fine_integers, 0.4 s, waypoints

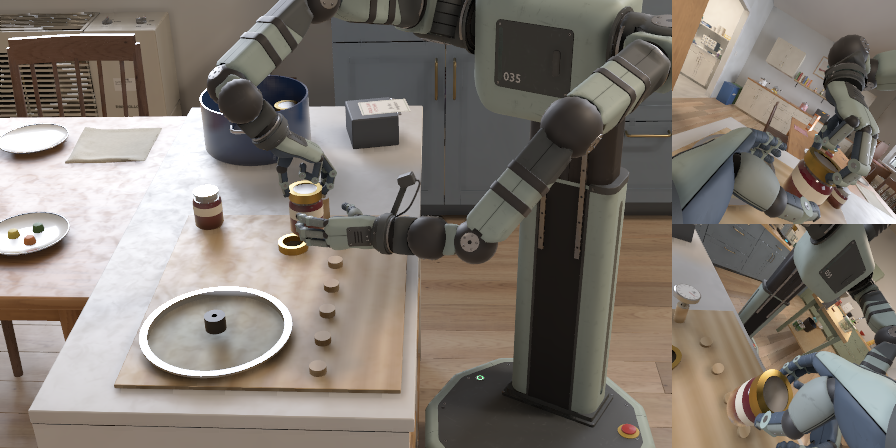R 497 -244 1018, 0 -2 -100, -73 68 -1, 50, tips 13 9 105, 20 72 105, 5 71 105, -8 36 47. L 518 -191 995, -47 -87 -14, -88 48 0, 71, tips 13 3 104, 18 -81 105, 3 -81 106, -11 -81 102. Base. Camera 1677 671 1792, -71 -51 -49, -56 82 -5
49662,-24433,101827,12469,-28805,255,4989,1324,922,10476,1996,7230,10543,502,7113,10531,-826,3589,4703,51782,-19092,99485,9060,-15261,7936,7111,1252,257,10418,1751,-8106,10534,337,-8124,10556,-1062,-8106,10208,0,0,0

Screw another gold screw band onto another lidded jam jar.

49463,-24332,102005,21328,-23001,302,3498,1510,4922,9180,1825,5116,10264,500,5015,9999,-824,3592,4696,49943,-23721,98353,8818,-15440,7767,7135,1284,302,10423,1753,-8036,10524,332,-8107,10556,-1067,-8090,10210,2,-8,-3
